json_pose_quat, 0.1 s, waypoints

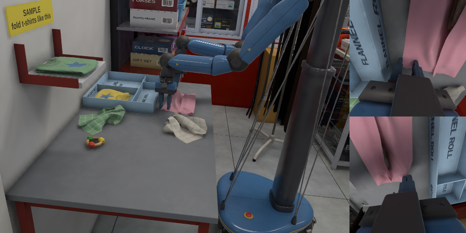R 541 -102 886, 9 0 -100, 100 1 9, 2. L 576 78 836, 0 0 -100, -98 19 0, 28. Base. Camera 448 1448 1443, 5 -90 -43, -99 -9 7
{"right": {"position": [0.541, -0.102, 0.886], "rotation": [0.031, 0.705, 0.708, 0.032], "gripper": 0.002}, "left": {"position": [0.576, 0.078, 0.836], "rotation": [0.000, 0.636, -0.771, 0.000], "gripper": 0.028}, "base": [0.000, 0.000, 0.000]}

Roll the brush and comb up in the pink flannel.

{"right": {"position": [0.541, -0.102, 0.885], "gripper": 0.000}, "left": {"position": [0.576, 0.078, 0.832], "rotation": [-0.001, 0.637, -0.771, 0.001]}, "base": [-0.001, 0.000, 0.000]}
